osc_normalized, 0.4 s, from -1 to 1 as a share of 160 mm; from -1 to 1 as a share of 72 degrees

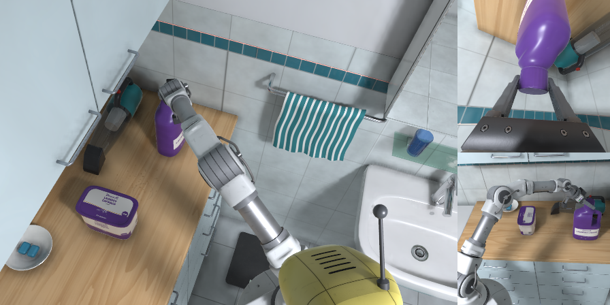R 792 16 266, 64 -24 -73, 35 94 0, 56. Camera -150 408 1388, 47 -33 -82, -47 -88 8

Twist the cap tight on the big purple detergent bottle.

[-0.008, -0.007, -0.001, -0.004, 0.002, -0.210, -0.16]
